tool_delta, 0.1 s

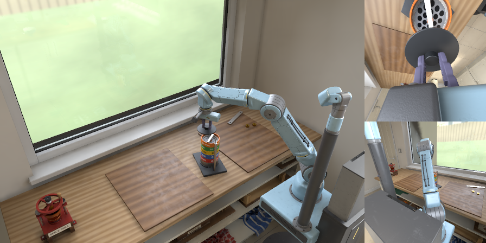R 110 952 1362, 0 100 -1, 90 0 -43, 24. Base. Camera 1241, 0 56 83, 100 1 0

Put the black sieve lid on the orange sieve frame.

R500500500500500500476 B500463500
